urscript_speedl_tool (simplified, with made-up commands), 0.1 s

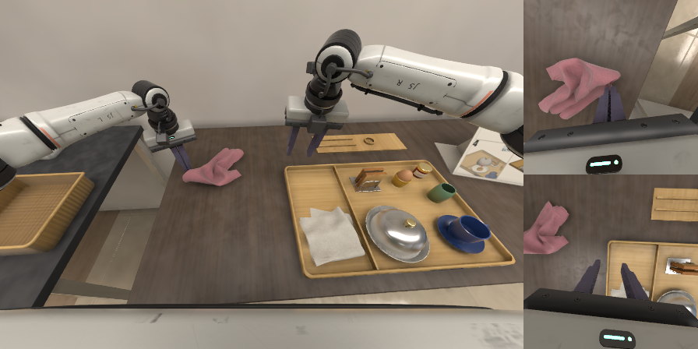R 112 361 375, -6 98 17, 100 6 -4, 50. L -266 471 407, 0 100 0, -89 0 -46, 3. Base. Head 0 52. Camera 1361, 0 78 62, 100 0 0

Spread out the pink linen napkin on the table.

right: speedl(in_tool([0.000, 0.000, 0.000, 0.00, 0.00, 0.00]), a=5)
right: rq_move(156)
left: speedl(in_tool([0.079, 0.069, -0.046, -0.02, -0.01, -0.47]), a=5)
left: rq_move(244)
set_base([0.000, 0.000, 0.00])
set_head([0.00, 0.00])
